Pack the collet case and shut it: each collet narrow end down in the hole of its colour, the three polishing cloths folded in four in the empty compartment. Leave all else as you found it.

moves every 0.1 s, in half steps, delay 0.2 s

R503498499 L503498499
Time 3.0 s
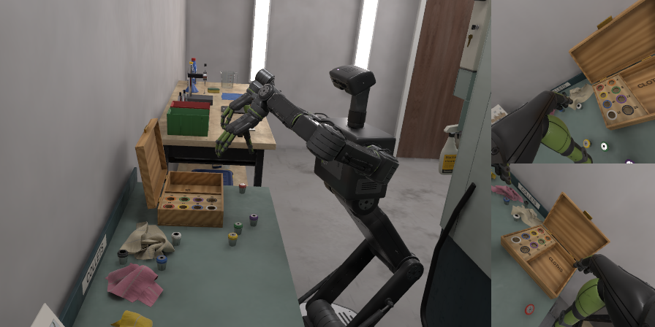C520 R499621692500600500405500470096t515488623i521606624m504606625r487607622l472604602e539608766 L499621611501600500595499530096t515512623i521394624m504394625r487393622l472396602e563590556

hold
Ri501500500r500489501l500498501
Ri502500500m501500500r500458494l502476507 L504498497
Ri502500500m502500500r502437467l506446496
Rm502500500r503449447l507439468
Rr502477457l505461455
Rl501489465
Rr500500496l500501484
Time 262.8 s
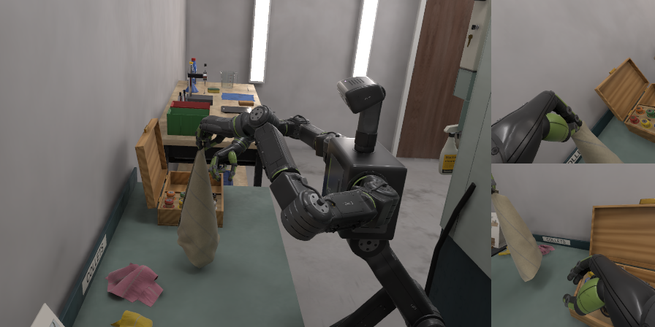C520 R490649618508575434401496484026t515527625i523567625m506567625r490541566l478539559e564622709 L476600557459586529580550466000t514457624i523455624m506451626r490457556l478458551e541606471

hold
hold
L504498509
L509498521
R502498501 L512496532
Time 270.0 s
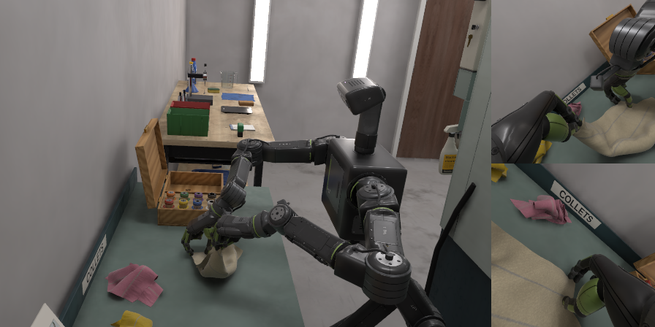C520 R475692562503600501400503493034t515523625i523571625m506571625r490541566l478539559e512630640 L493660522464591521588541475000t515457624i523454624m507451626r490457556l478458551e581626447

R501506503t501500500
hold
Rm500501501
Ri500501500
Rt501506500i500496500m500496501
R505506503
Ri500496500m500495500
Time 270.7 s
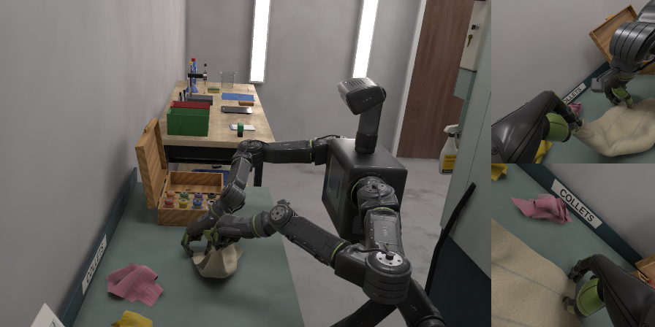C520 R475693562503600501400503493034t514522624i523571625m506570625r490541566l478539559e512631640 L493660522464591521588541475000t515457624i523454624m507451626r490457556l478458551e581626447

R507506504t501505500i500496500m500495500
R507506504t501505500i500496500m500495500
R507506504i500496500m500496500
R507506504t501505500i500495500m500495500
R507506504500502500500t501505500i500496500m500495500
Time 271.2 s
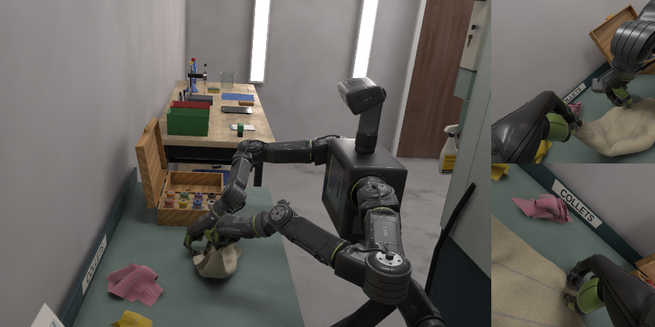C520 R476693562503600501400503493019t514529624i523564625m506562625r490541566l478539559e512631640 L493660522464591521588541475000t515457624i523454624m507451626r490457556l478458551e581626447

R507506504t501505500i500495500
Rt500505500i500495500m500495500
R507506504t501505500i500495500m500495500
Rt501505500i500495500m500495500
R506506506t501505500i500495500m500495500
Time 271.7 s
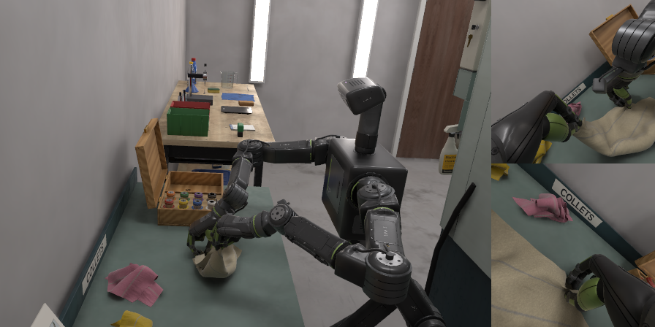C520 R477692562503600501400503494007t514534625i524557625m506555625r490541566l478539559e512631640 L493659522464591521588541475000t515457624i523454624m507451626r490457556l478458551e581626447

Ri500494500m500495500
Rt501500500i500493499m500494500
Rt501504499i499495499m500498499
Rt502517495i498492497m499493496r500500498l500500499
Rt503530488i496488494m498488492r500500497l501500497
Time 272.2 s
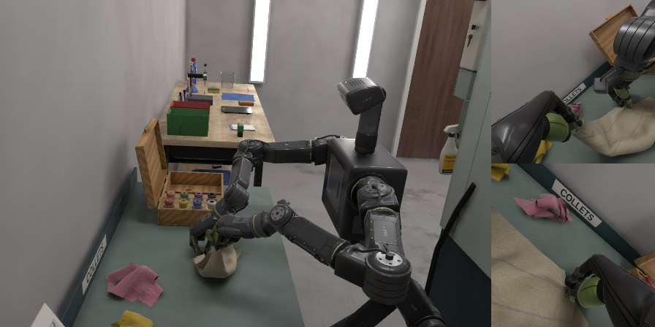C520 R477692562503600501400503494000t515535625i525551626m506550626r490541566l478539559e512631640 L493660522464591521588541475000t515457624i523454624m507451626r490457556l478458551e581626447

Rt505537482i495484492m498483490
Rr500500497l501501497
Rr500500497l501500498
Rl500500498
Rr500500497l500500498
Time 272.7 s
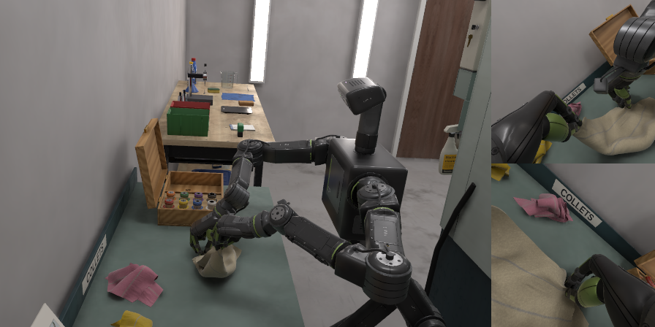C520 R478692562503600500400503494000t514538625i523549625m507551626r490540562l479540556e512631640 L493659522464591521588541475000t515457624i523454624m507451626r490457556l478458551e581626447

Rl500500498
Rr500501497l500501498
R503506504r500501497l500501498
R503504504
R504502505r500501498l500501499
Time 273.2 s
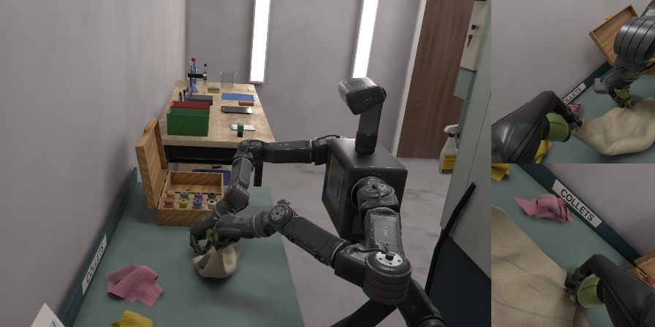C520 R478692562503600500400503494000t514538625i522549625m506551626r490541558l479540552e512631640 L493659522464591521588541475000t515457624i523454624m507451626r490457556l478458551e581626447

R504500505l500501499
Rr499501499
R503500504r499501499
R503498504
R503496504
R503492504r500501500
R503488504
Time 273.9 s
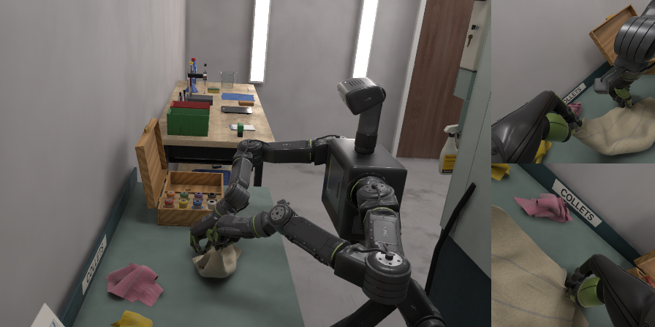C520 R478692563503600501400503494000t514538625i523549625m506551626r490542556l478542551e512630640 L493660522464591521588541475000t515457624i523454624m507451626r490457556l478458551e581626447

R503484504
R503480504t505535483
R504476502
R504474502
R503474504
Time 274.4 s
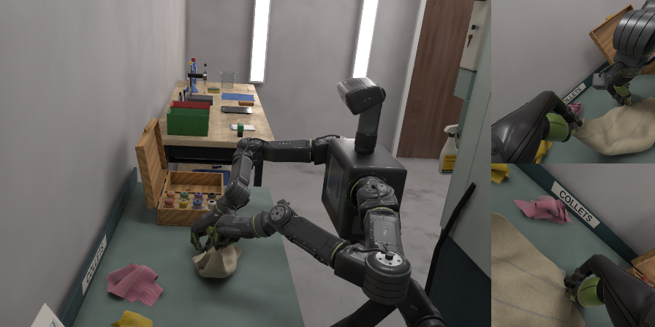C520 R478689563503600501400503494000t514538625i523549625m506551626r490543556l478542551e512629641 L493660522464591521588541475000t515457624i523454624m507451626r490457556l478458551e581626447

R503474504
R503482504
hold
hold
hold
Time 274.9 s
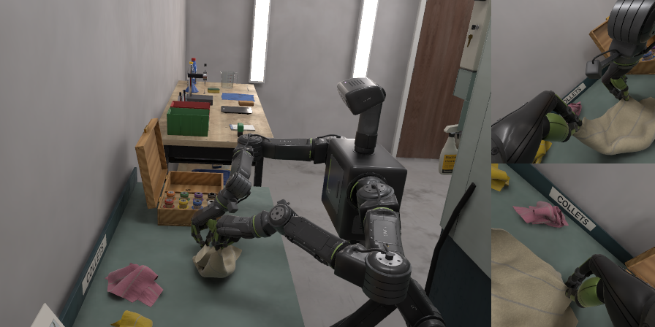C520 R479683563503600501400503494000t514538625i523549625m506551626r490543556l478542551e512625642 L493660522464591521588541475000t515457624i523454624m507451626r490457556l478458551e581626447

hold
R503488506 L503490504
R507476513499498502500 L503484506498498499500
R509468516 L504478509499498497500
R512464520500498504500 L504476509499498497500
R513456523500498504500 L507472508497496496500
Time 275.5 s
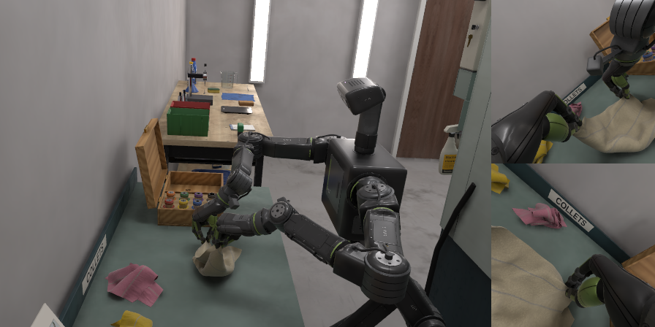C520 R479679565502600500400502493000t514538625i523549625m506551626r490543556l478542551e512623644 L493657523464591520588540475000t515457624i523454624m507451626r490457556l478458551e580626447

R513450526500496504500 L506466510497496496500
R515444531500496504500 L507462513497496496500
R517440532500496504500 L507462513497496496500e480484503
R517436532500496504500 L507460513498496495500e478480502
R517436532499498506500 L508460511498494495500
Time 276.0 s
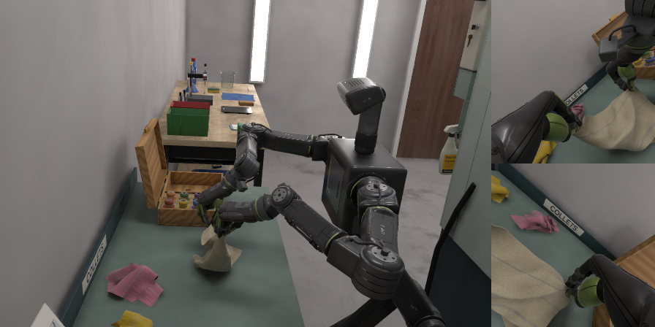C520 R483666572497600500401497490000t514538625i523549625m506551626r490543556l478542551e514616652 L494649525467593517591536478000t515456624i523454624m507451626r490457556l478458551e576623448

R518438535499498506500 L508460511498494495500
R519438533500496504500 L509460512497496496500
R520438534500496504500 L511458513497496496500
R523440533500496504500 L513458514498494495500
R525442534500496504500 L513456514498494495500
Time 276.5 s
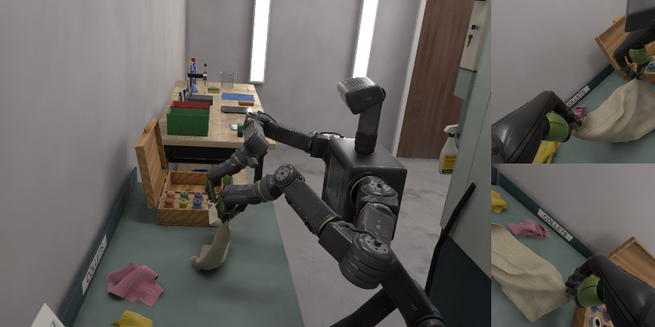C520 R487649581492600499401492487000t514538625i522549625m506551626r490543556l478542551e518607662 L497638528471595514593532481000t515456624i523454624m507451626r490457556l478458551e569619450

R525442534500496504500 L515454515497494494500
R527442535500496504500 L517454514497494494500
R529444534500496504500 L519456515498496495500
R528446533500496504500 L517456514498496495500
R527448530498496504500 L518460512498494495500
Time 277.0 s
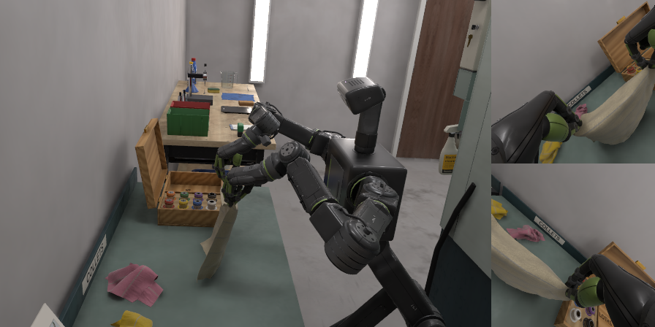C520 R492635588488599499402488484000t514538625i522549625m506551626r490543556l478542551e522601669 L500628530475596511595526485000t515456624i523454624m507451626r490457556l478458551e563614454

R524456527498498504500 L515466510
R521460525500498504500 L513468509497496496500
R515466522 L512472507497496496500
R514472517499498502500 L511478506499498497500
R511480513 L507484504499498497500
